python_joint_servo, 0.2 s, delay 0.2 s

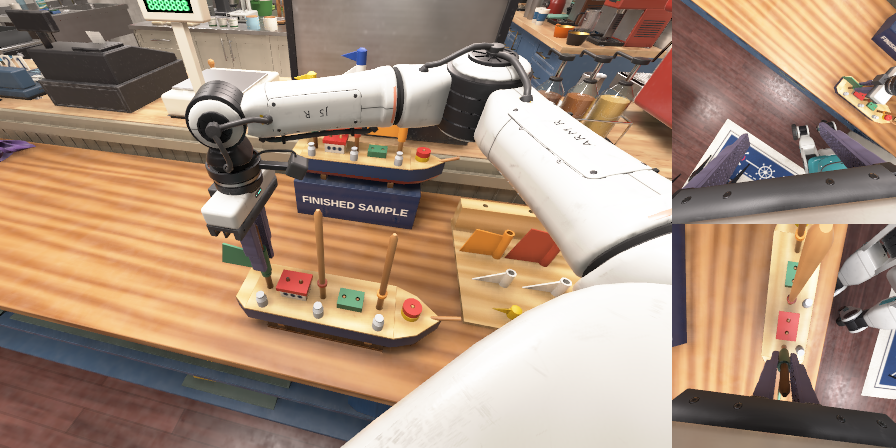R joints 97 27 -96 93 -84 87 21, 476 -100 158, -1 0 -100, -70 71 0, 20. L joints 151 30 -123 64 134 -115 29, 434 270 516, 0 0 -100, 0 -100 0, 128. Torso joints 364. Base. Head -32 44. Camera 140 -44 547, 61 -38 -69, -53 -85 0
right.servo_j([1.693, 0.467, -1.677, 1.616, -1.460, 1.521, 0.360])
right.gripper.move(0.020)
left.servo_j([2.633, 0.532, -2.141, 1.117, 2.342, -2.013, 0.498])
left.gripper.move(0.128)
torso.move(0.364)
base.move(0.000, 0.000, 0.000)
head.move(-0.563, 0.768)

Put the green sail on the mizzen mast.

right.servo_j([1.684, 0.469, -1.682, 1.620, -1.471, 1.509, 0.362])
right.gripper.move(0.033)
left.servo_j([2.633, 0.531, -2.141, 1.116, 2.342, -2.014, 0.498])
head.move(-0.560, 0.766)
